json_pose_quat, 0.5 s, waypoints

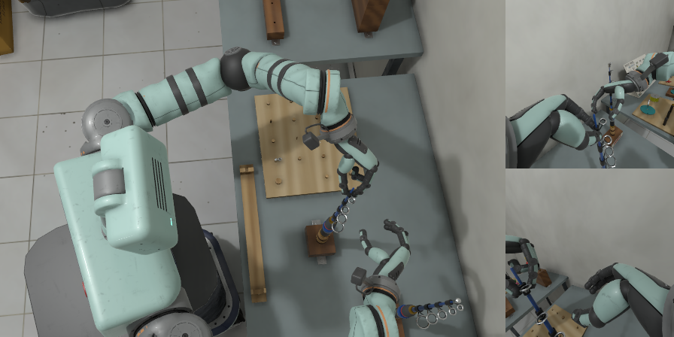R 516 -174 410, 4 86 -50, 100 -5 -1, 38, tips 13 14 104, 18 64 105, 4 65 105. L 491 -95 458, -33 -47 -82, -81 59 0, 0, tips 13 -30 104, 14 -47 105, 5 -37 55. Base. Camera 225 -274 1305, 12 32 -94, 93 -37 0
{"right": {"position": [0.516, -0.174, 0.410], "rotation": [0.346, -0.630, -0.595, -0.360], "gripper": 0.038, "thumb": [0.013, 0.014, 0.104], "index": [0.018, 0.064, 0.105], "middle": [0.004, 0.065, 0.105]}, "left": {"position": [0.491, -0.095, 0.458], "rotation": [0.267, 0.434, -0.849, 0.138], "gripper": 0.000, "thumb": [0.013, -0.030, 0.104], "index": [0.014, -0.047, 0.105], "middle": [0.005, -0.037, 0.055]}, "base": [0.000, 0.000, 0.000]}

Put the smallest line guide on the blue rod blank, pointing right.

{"right": {"rotation": [0.345, -0.629, -0.596, -0.360], "index": [0.018, 0.064, 0.106], "middle": [0.004, 0.065, 0.106]}, "left": {"position": [0.490, -0.095, 0.454], "rotation": [0.266, 0.435, -0.849, 0.138], "thumb": [0.013, -0.031, 0.104], "index": [0.014, -0.046, 0.105]}}
